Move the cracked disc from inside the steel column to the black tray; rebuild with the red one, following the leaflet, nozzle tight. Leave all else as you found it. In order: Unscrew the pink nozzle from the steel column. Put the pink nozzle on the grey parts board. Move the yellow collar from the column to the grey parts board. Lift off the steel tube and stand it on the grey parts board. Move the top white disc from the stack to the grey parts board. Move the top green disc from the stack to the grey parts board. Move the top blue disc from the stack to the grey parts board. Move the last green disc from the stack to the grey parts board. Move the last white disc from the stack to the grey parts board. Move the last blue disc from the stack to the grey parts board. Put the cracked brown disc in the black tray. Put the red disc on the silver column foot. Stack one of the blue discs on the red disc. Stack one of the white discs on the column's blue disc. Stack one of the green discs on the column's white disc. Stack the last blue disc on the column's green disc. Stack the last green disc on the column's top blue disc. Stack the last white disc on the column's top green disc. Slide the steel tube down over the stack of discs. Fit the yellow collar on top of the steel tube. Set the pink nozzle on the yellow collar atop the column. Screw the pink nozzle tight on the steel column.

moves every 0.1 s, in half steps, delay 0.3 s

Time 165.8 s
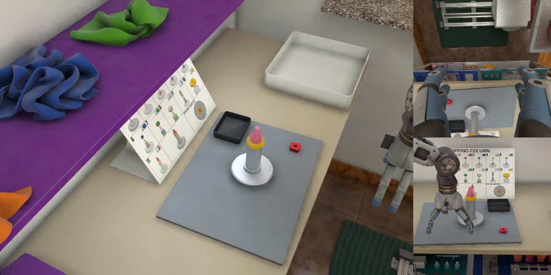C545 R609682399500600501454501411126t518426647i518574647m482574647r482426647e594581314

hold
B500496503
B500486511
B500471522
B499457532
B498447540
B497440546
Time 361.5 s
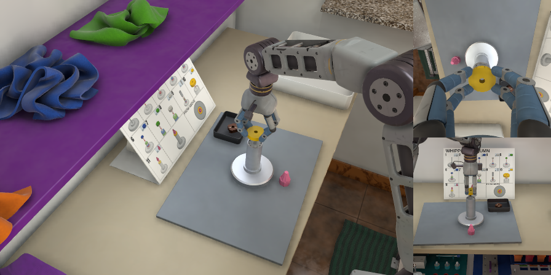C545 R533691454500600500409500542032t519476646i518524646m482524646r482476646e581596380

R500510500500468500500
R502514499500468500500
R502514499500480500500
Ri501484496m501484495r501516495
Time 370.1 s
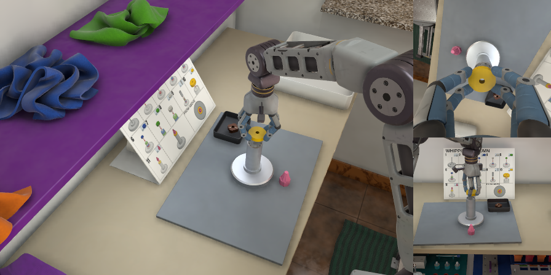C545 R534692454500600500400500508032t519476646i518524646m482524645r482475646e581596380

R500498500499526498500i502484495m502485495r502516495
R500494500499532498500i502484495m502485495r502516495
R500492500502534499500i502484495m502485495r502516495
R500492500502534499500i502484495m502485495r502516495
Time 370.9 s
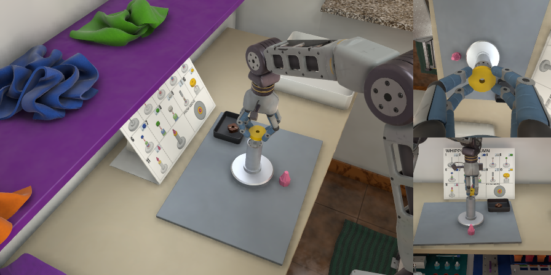C545 R534691454500600500406500535032t519476646i518524646m482524646r482475646e582595380

Ri502484495m502485495r502516495
Ri502484495m502485495r502516495
Ri502484495m502485495r502516495
R499500498i502484495m502485495r502516495
R496502495i502484495m502485495r502516495
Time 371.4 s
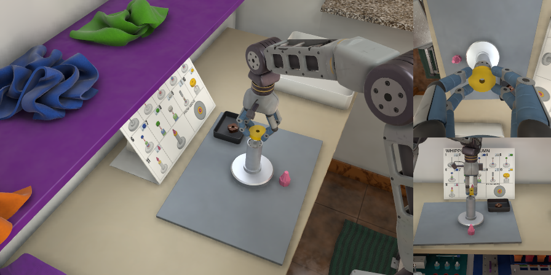C545 R534690454500600500409500542032t518476646i518524646m482524646r482476646e582595380

R492504494i502484495m502485495r502516495
R493508495500488500500i502484495m502485495r502516495
R499510498500474500500i501484495m501485495r501516495
R500508500498468501500i501484495m501485495r501516495
R500506500498468501500i501484495m501485495r501516495
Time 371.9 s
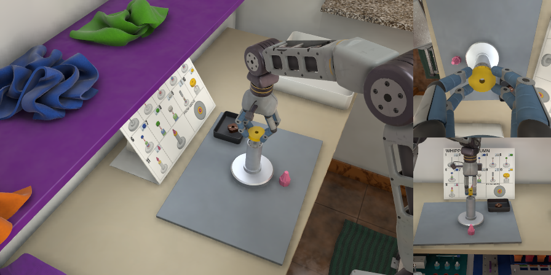C545 R533691453500600500409500541032t518476646i518524646m482524646r482476646e581595379

R500506500500468500500i501484495m501485495r501516495
R500508500500470500500i501484495m501485495r501516495
R500506500500480500500i501484495m501485495r501516495
Ri501484495m501485495r501516495
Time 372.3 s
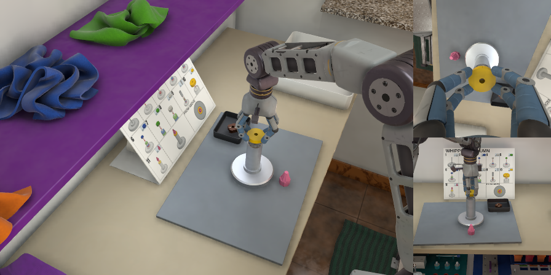C545 R533693453500600500402500519032t518476646i518524646m482524646r482476646e581596380

Ri501484495m501485495r501516495
Ri501484495m501485495r501516495
R500500500i501484495m501485495r501516495
R500510500i501484495m501485496r501516495
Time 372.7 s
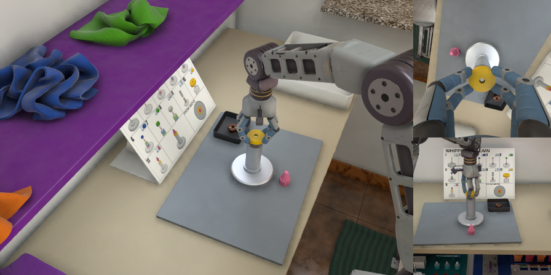C545 R533694453500600500400500508032t518476646i518524646m482524646r482476646e581596380

R500520500
R500524500
R500520500
R500512500
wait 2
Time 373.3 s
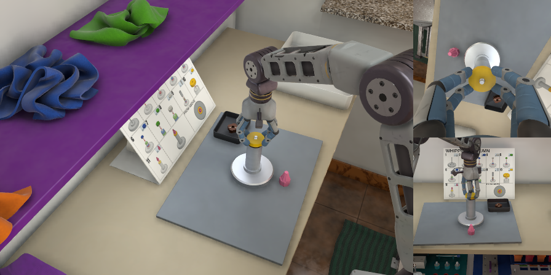C545 R533697453500600500400500508032t518476646i518524646m482525646r482476646e580597381

R500500500t500506498i501492498m501492498r501508498
R500498500t501500500i500499500m500499500r500501500
Rt500499500i500501500m500501500r500499500
hold
Rt499499500i500501500m500501500r500499500
